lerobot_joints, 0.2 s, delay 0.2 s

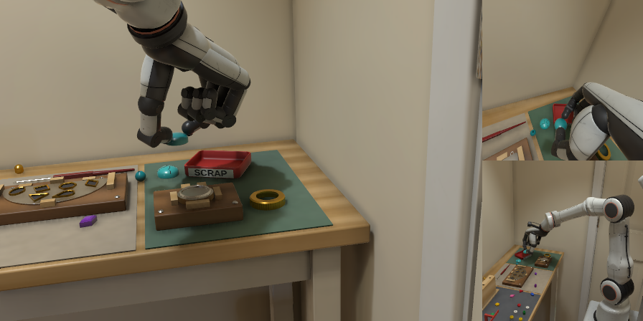R joints 28 3 115 2 25 11, 614 -230 65, 23 22 -95, 70 -72 0, 12, tips 24 42 155, 25 87 157, 9 63 92, -14 59 82, -31 58 74. Torso joints 325. Camera -144 -270 289, 94 -6 -33, -8 -100 -6
{"j1.pos": 27.7, "j2.pos": 3.0, "j3.pos": 115.1, "j4.pos": 1.9, "j5.pos": 24.6, "j6.pos": 11.4, "grip.pos": 9, "thumb_x.pos": 24.3, "thumb_y.pos": 42.0, "thumb_z.pos": 154.8, "index_x.pos": 24.8, "index_y.pos": 87.5, "index_z.pos": 157.1, "middle_x.pos": 9.3, "middle_y.pos": 63.3, "middle_z.pos": 92.2, "ring_x.pos": -14.2, "ring_y.pos": 59.2, "ring_z.pos": 82.0, "little_x.pos": -30.6, "little_y.pos": 58.4, "little_z.pos": 74.5, "t1.pos": 325.4}

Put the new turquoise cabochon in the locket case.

{"j1.pos": 36.1, "j2.pos": 1.1, "j3.pos": 117.3, "j4.pos": 28.4, "j5.pos": 33.1, "j6.pos": -33.1, "grip.pos": 0, "thumb_x.pos": 24.6, "thumb_y.pos": 46.8, "thumb_z.pos": 152.8, "index_x.pos": 25.3, "index_y.pos": 82.4, "index_z.pos": 155.0, "middle_x.pos": 9.3, "middle_y.pos": 63.4, "middle_z.pos": 92.2, "ring_x.pos": -14.5, "ring_y.pos": 59.5, "ring_z.pos": 82.0, "little_x.pos": -29.5, "little_y.pos": 57.7, "little_z.pos": 75.0, "t1.pos": 325.4}
